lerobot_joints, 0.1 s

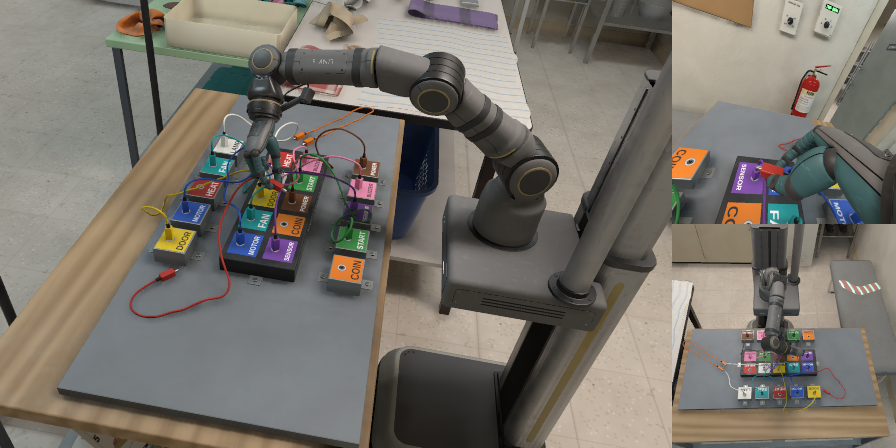R joints -15 46 -27 60 -117 -92 113, 531 146 167, -42 21 -88, 43 90 1, 3, tips 13 29 104, 13 50 105, 6 37 57. Torso joints 524. Base. Camera 338 983 780, 6 -77 -63, -98 -15 9
{"j1.pos": -15.1, "j2.pos": 45.7, "j3.pos": -26.8, "j4.pos": 59.5, "j5.pos": -116.8, "j6.pos": -92.2, "j7.pos": 112.6, "grip.pos": 3, "thumb_x.pos": 12.9, "thumb_y.pos": 28.7, "thumb_z.pos": 104.3, "index_x.pos": 13.1, "index_y.pos": 50.5, "index_z.pos": 105.0, "middle_x.pos": 5.6, "middle_y.pos": 37.2, "middle_z.pos": 56.6, "t1.pos": 523.5, "forward.pos": 0.0, "left.pos": 0.0, "turn_left.pos": 0.0}

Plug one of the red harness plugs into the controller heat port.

{"j1.pos": -14.8, "j2.pos": 41.4, "j3.pos": -29.5, "j4.pos": 63.8, "j5.pos": -120.5, "j6.pos": -88.9, "j7.pos": 100.8, "grip.pos": 1, "thumb_x.pos": 16.9, "thumb_y.pos": 53.7, "thumb_z.pos": 92.3, "index_x.pos": 18.1, "index_y.pos": 26.5, "index_z.pos": 93.0, "middle_x.pos": 5.5, "middle_y.pos": 37.3, "middle_z.pos": 56.1, "t1.pos": 523.5, "forward.pos": 0.0, "left.pos": 0.1, "turn_left.pos": 0.0}
